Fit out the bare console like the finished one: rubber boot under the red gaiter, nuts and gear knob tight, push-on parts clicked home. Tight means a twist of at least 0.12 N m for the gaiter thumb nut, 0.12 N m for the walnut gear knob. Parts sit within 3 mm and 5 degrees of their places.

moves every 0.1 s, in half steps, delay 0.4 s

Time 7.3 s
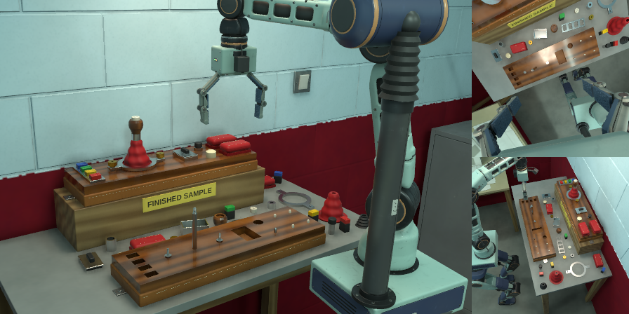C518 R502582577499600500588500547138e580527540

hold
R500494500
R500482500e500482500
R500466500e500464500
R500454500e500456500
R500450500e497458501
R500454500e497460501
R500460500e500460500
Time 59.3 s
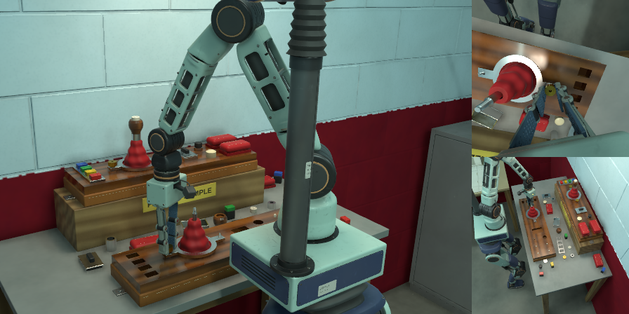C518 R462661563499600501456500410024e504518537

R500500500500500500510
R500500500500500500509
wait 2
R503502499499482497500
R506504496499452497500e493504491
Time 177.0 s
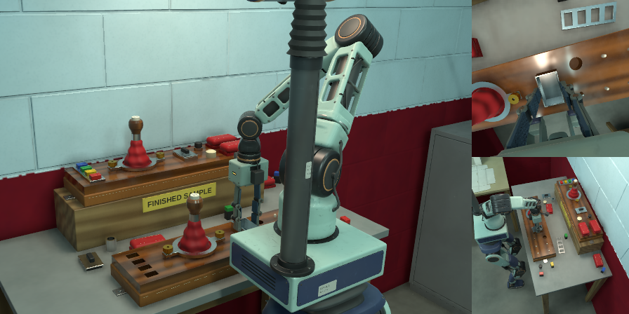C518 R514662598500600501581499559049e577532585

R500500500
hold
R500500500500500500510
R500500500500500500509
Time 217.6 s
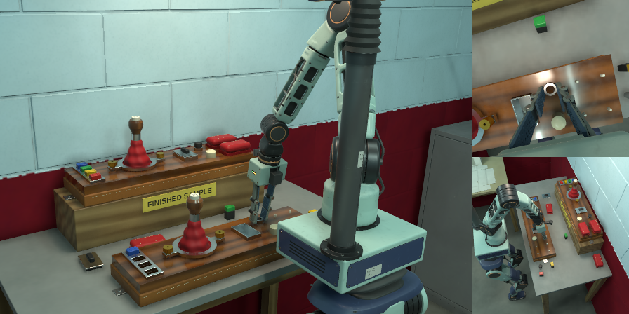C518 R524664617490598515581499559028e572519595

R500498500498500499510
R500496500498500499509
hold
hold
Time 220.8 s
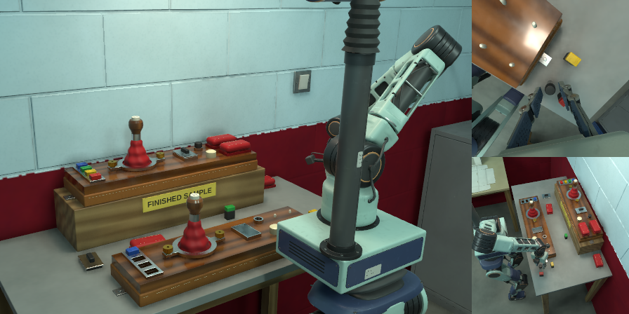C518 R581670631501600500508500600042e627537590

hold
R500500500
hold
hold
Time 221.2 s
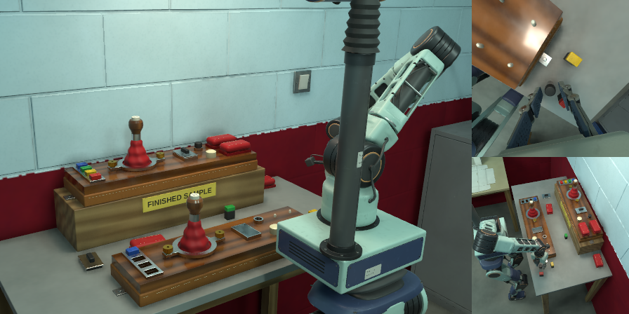C518 R581671631501600500508500600042e626538591

hold
hold
R500500500500500500490
hold
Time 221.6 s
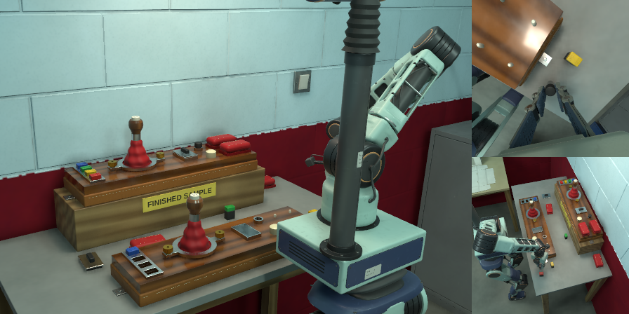C518 R581671631501600500508500600024e626538591

hold
hold
hold
R500480500
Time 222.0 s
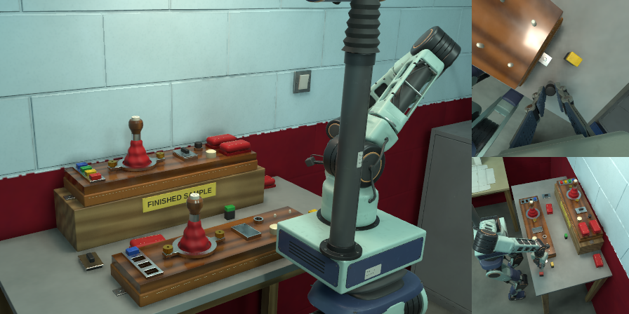C518 R581671631501600500508500600024e626538591

R496458500e498478471
R481438495500504500500e490468464
R463430491500512500500e477460464
R442434485500520500500
R422448480497530501500
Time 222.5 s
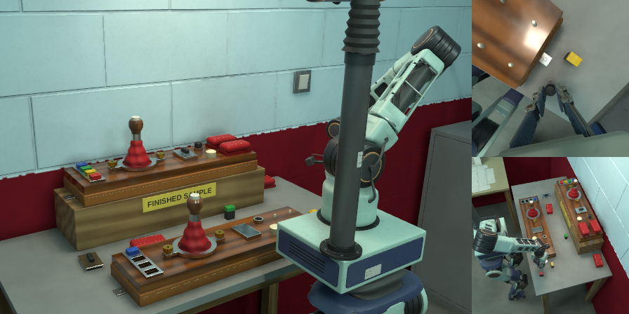C518 R581669631501600500508500600024e626537590

R402462477497542501500
R388474474497554501500
R383484472500560500500e408470524
R381490471499562502500
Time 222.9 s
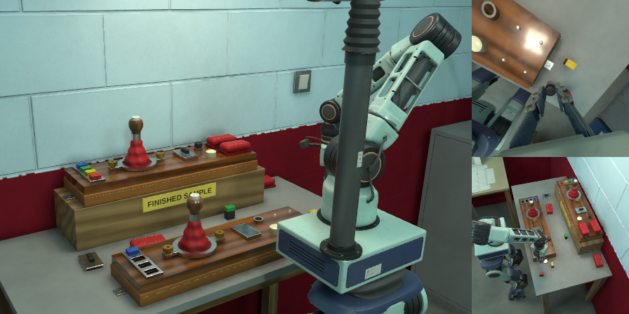C518 R573655629501600501516499599024e621528582

R384496472499556502500
R394498476499548502500
R413502481499534502500
R440508484499520502500e464510529
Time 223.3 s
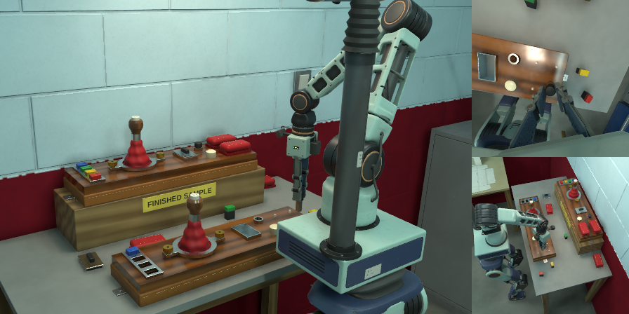C518 R550649624502600500552499585024e602520586

R467514492499510502500e482512525
R488516498
R498510499
hold
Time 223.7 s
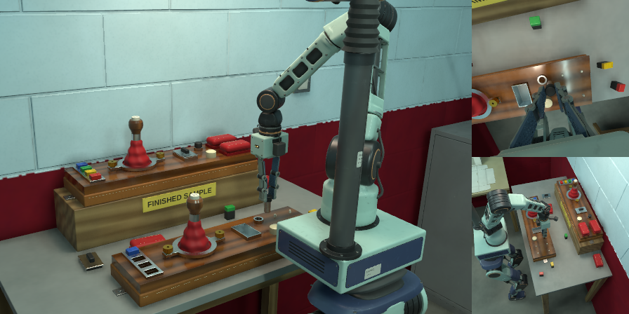C518 R528648619502600500579499562024e584518591

hold
hold
hold
R500504500
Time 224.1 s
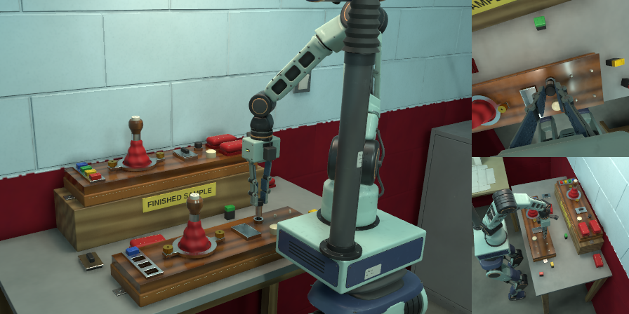C518 R523651617501600499581500558024e581520595

R499508502502500501500
R499510502
R500512500
R501522498
R500530500
R500532500
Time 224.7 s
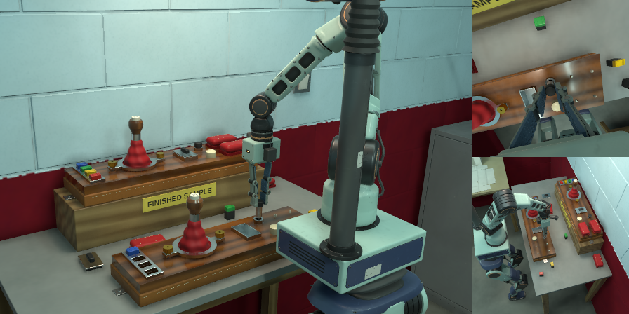C518 R523652618500600500581500558024e581520595

R500532500
R500524500
R498516499
hold
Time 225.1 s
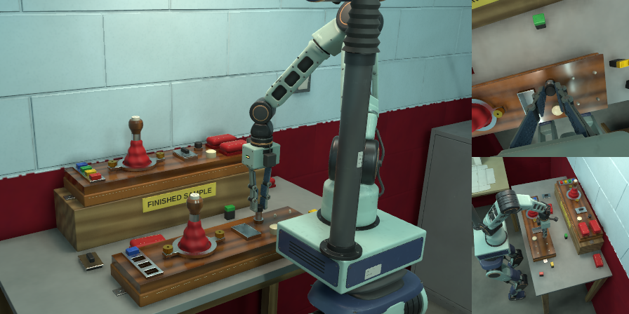C518 R523656618501600500581499558024e579522598

R500502500
hold
hold
R500500500500500500510
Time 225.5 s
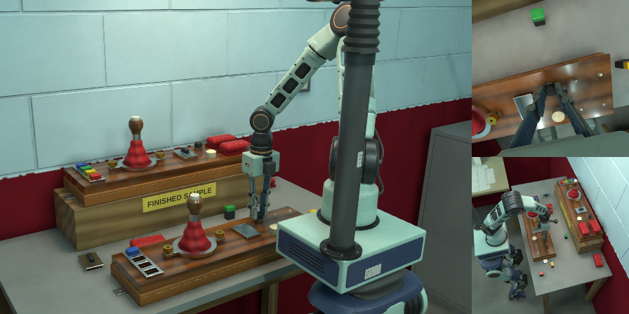C518 R523662618500600500581500558024e576524602

hold
hold
hold
R500492500
R499474502
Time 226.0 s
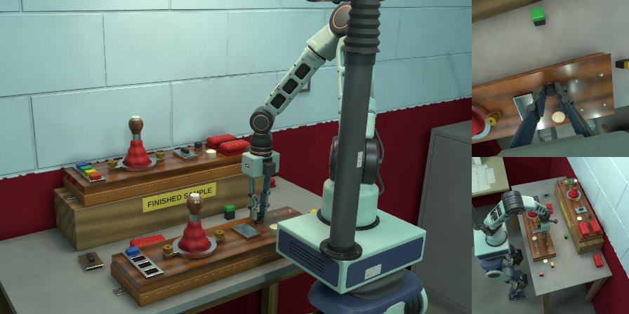C518 R523662618500600500581499558026e576524602

R493468514e516494491
R480478537504502501500e507506509
R461492566507504505508
R445500591510504508500
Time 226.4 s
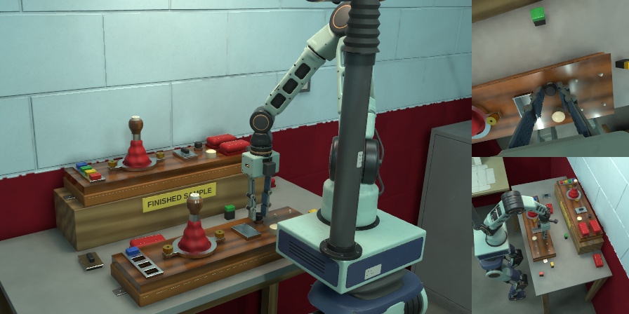C518 R523662617500600500581499558034e576524601

R438508605514506509512
R437516607515506510500e470540546
R444524594514506509500
R458534574511504506500
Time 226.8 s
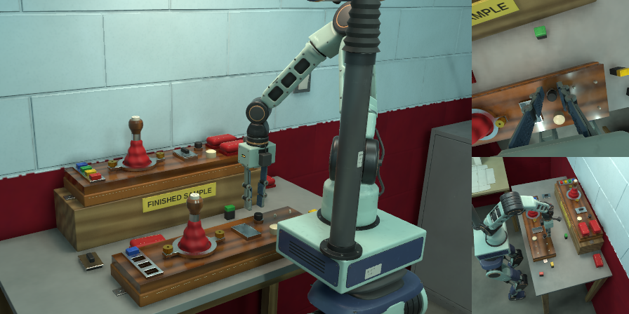C518 R519657626499600503582499557034e577525602

R473534545507502505500
R489528519
R498518506
hold
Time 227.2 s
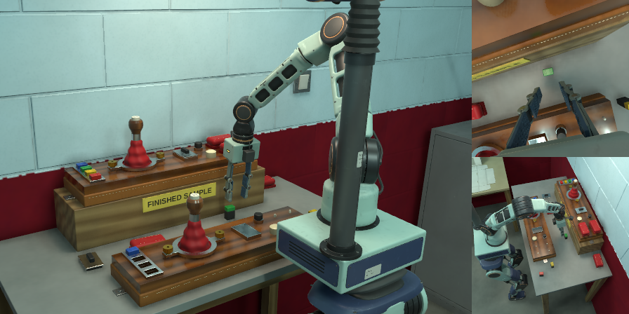C518 R506660648493599512584499554046e571533613

hold
hold
hold
hold
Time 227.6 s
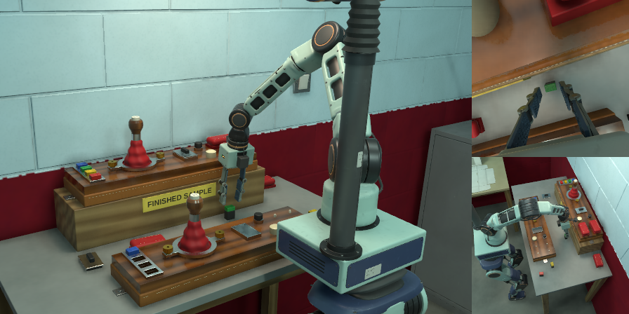C518 R502666654491599515585500553046e567538617

R500514500
R503524499500502500500
R503524499
R499518497
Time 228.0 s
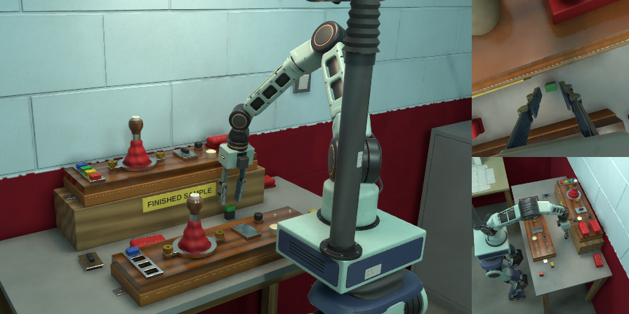C518 R502666654491598515585500553046e567538617

R500510500
hold
R500500500
R500500500500500500475
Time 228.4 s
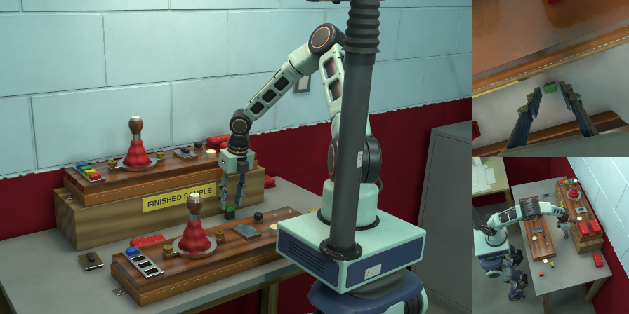C518 R502670654491598515585500552046e566539618

hold
R500500500
hold
hold
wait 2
